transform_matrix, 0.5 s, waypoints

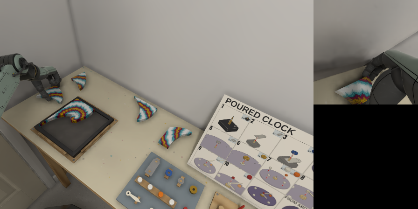R 554 220 21, 7 -14 -99, 93 38 1, 72, tips 19 9 149, 31 99 150, 8 100 150, -13 49 79. Base. Camera 101 -402 666, 67 16 -73, 35 -93 12
matrix: -0.370 0.926 0.072 0.554 0.916 0.377 -0.139 0.220 -0.156 0.015 -0.988 0.021; gripper: 0.072; thumb: 0.019 0.009 0.149; index: 0.031 0.099 0.150; middle: 0.008 0.100 0.150; ring: -0.013 0.049 0.079
base: 0.000 0.000 0.000

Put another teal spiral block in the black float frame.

matrix: -0.447 0.891 0.085 0.547 0.881 0.454 -0.133 0.211 -0.157 0.015 -0.988 0.056; gripper: 0.054; thumb: 0.020 0.020 0.148; index: 0.031 0.094 0.149; middle: 0.008 0.093 0.149; ring: -0.013 0.049 0.073
